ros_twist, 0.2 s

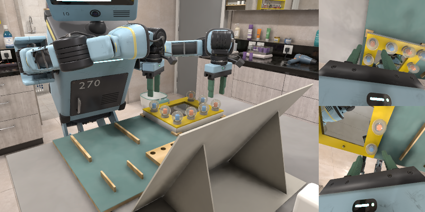R 352 128 129, 0 -1 -100, 57 -82 1, 57. L 482 347 118, 0 1 -100, 5 -100 -1, 57. Base. Camera 1111 -360 420, -77 52 -37, 56 83 0

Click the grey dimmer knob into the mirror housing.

right_twist: {linear: {x: 0.000, y: 0.000, z: 0.000}, angular: {x: 0.00, y: 0.00, z: 0.00}}
right_gripper: {position: 0.057}
left_twist: {linear: {x: 0.000, y: 0.000, z: 0.000}, angular: {x: 0.00, y: 0.00, z: 0.00}}
left_gripper: {position: 0.057}
cmd_vel: {linear: {x: -0.011, y: -0.013}, angular: {z: 0.00}}
